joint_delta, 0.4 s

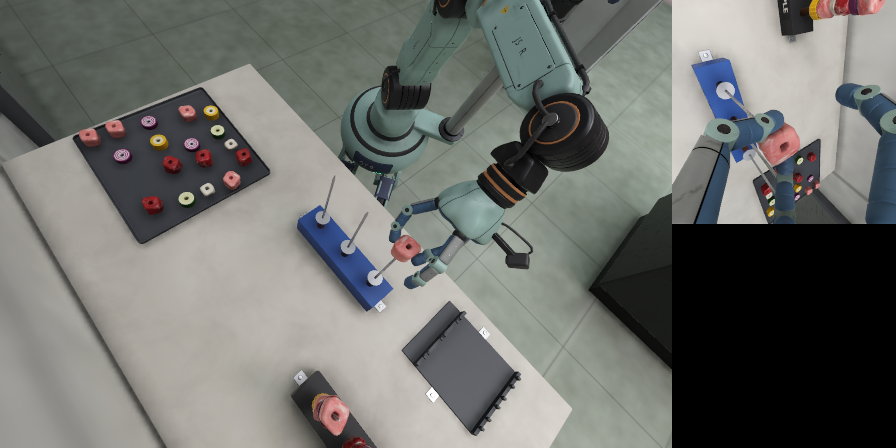R joints -25 4 76 -36 70 99, 555 92 291, 48 -30 -82, 25 -85 46, 57, tips 0 -9 146, 50 29 147, -37 22 147. Torso joints 63. Base. Camera 773 -45 743, -44 0 -90, -32 93 16

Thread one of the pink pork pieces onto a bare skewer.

R511504624469391576485t500504498i500500500m507495499 B500500500
